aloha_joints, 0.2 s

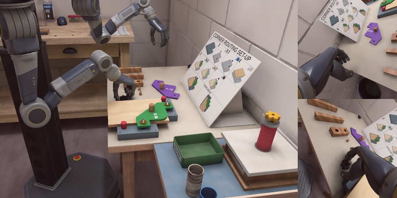R joints 28 9 -78 111 15 -76 -7, 308 79 21, 0 -1 -100, 47 88 -1, 50, tips 15 14 124, 24 79 125, 6 79 126, -10 41 66, -22 39 59. L joints 100 50 -51 94 74 -96 -43, 345 505 152, 0 0 -100, -95 32 -1, 37, tips 15 -21 124, 21 -73 125, 4 -73 125, -13 -73 122, -28 -75 109. Torso joints 572. Base. Camera 707 -834 572, -26 83 -49, 95 30 2
[1.747, 0.876, -0.896, 1.638, 1.287, -1.673, -0.752, 0.38, 0.015, -0.021, 0.124, 0.021, -0.073, 0.125, 0.004, -0.073, 0.125, -0.013, -0.073, 0.122, -0.028, -0.075, 0.109, 0.483, 0.164, -1.363, 1.937, 0.254, -1.328, -0.131, 0.52, 0.015, 0.014, 0.124, 0.024, 0.079, 0.125, 0.006, 0.079, 0.126, -0.010, 0.041, 0.066, -0.022, 0.039, 0.059, 0.572, 0.000, 0.000, 0.000]

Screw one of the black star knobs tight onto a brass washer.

[1.747, 0.876, -0.896, 1.638, 1.287, -1.673, -0.752, 0.39, 0.015, -0.021, 0.124, 0.021, -0.073, 0.125, 0.004, -0.073, 0.125, -0.013, -0.073, 0.122, -0.028, -0.075, 0.109, 0.508, 0.179, -1.393, 1.936, 0.273, -1.326, -0.132, 0.42, 0.015, 0.019, 0.124, 0.024, 0.074, 0.125, 0.006, 0.073, 0.126, -0.010, 0.041, 0.066, -0.022, 0.039, 0.059, 0.572, 0.000, 0.000, 0.000]
